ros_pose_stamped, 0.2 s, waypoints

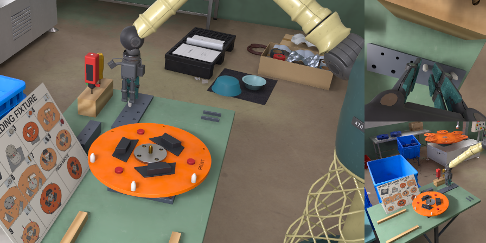R 678 -659 60, 0 0 -100, -64 -76 0, 29. Base. Camera 1308 813 911, -44 -74 -51, -88 46 9
pose: {position: {x: 0.6781, y: -0.6586, z: 0.0601}, orientation: {x: -0.939, y: 0.343, z: -0.002, w: 0.002}}
gripper: {position: 0.0286}
base: {forward: 0.0000, left: 0.0000, turn_left: 0.000}

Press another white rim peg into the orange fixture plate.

pose: {position: {x: 0.6780, y: -0.6576, z: 0.0426}, orientation: {x: -0.939, y: 0.343, z: -0.001, w: 0.003}}
base: {forward: 0.0001, left: 0.0000, turn_left: 0.000}
